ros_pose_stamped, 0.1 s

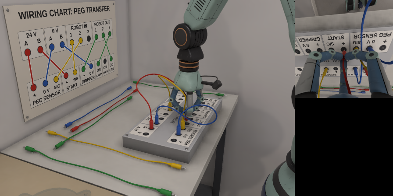R 299 -177 76, 0 -4 -100, 64 77 -3, 7, tips 0 -12 132, 10 5 131, -10 5 131. Base. Camera 139 612 436, 33 -87 -36, -94 -35 -1
pose: {position: {x: 0.2991, y: -0.1774, z: 0.0757}, orientation: {x: 0.339, y: 0.940, z: -0.018, w: 0.007}}
gripper: {position: 0.0070}
thumb: {thumb_x: 0.0000, thumb_y: -0.0117, thumb_z: 0.1323}
index: {index_x: 0.0103, index_y: 0.0052, index_z: 0.1313}
middle: {middle_x: -0.0101, middle_y: 0.0050, middle_z: 0.1312}
base: {forward: 0.0000, left: 0.0000, turn_left: 0.000}

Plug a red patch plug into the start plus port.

pose: {position: {x: 0.2986, y: -0.1777, z: 0.0705}, orientation: {x: 0.340, y: 0.940, z: -0.019, w: 0.004}}
gripper: {position: 0.0000}
thumb: {thumb_x: 0.0000, thumb_y: -0.0064, thumb_z: 0.1291}
index: {index_x: 0.0033, index_y: 0.0015, index_z: 0.1276}
middle: {middle_x: -0.0032, middle_y: 0.0021, middle_z: 0.1276}
